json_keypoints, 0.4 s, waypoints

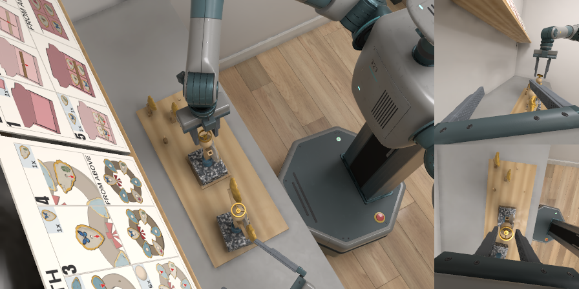R 594 -87 257, 0 0 -100, -100 -10 0, 48. L 632 285 288, 53 -85 -7, -82 -53 23, 128. Base. Camera 728 412 1404, -12 -37 -92, -94 35 -1
{"right": {"points": [594.4, -87.0, 377.3, 628.2, -83.5, 257.3, 560.6, -90.0, 257.3]}, "left": {"points": [569.3, 387.0, 296.3, 571.8, 246.3, 305.1, 692.9, 324.2, 270.7]}, "base": [0.0, 0.0, 0.000]}

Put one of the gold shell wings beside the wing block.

{"right": {"points": [595.9, -96.3, 401.4, 629.7, -92.7, 281.4, 562.1, -99.2, 281.4]}, "left": {"points": [570.1, 386.4, 296.0, 572.7, 245.7, 304.7, 693.8, 323.6, 270.4]}, "base": [0.0, 0.1, 0.000]}
